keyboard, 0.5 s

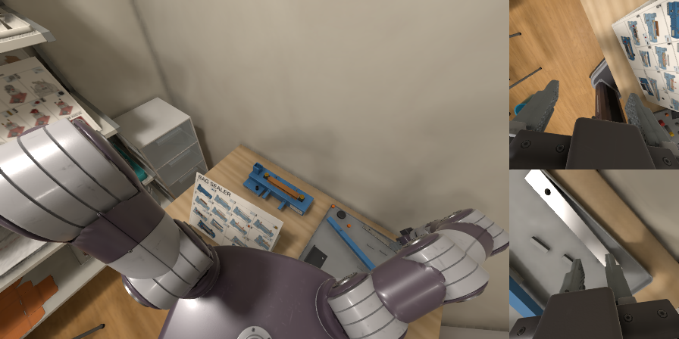R 627 852 223, -2 100 5, 97 1 26, 31. L -349 516 242, -1 100 0, 96 1 27, 94. Base. Camera 907, 0 80 60, 100 0 0

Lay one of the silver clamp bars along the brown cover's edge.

R> a5 r3 w12 k2 q24 l2
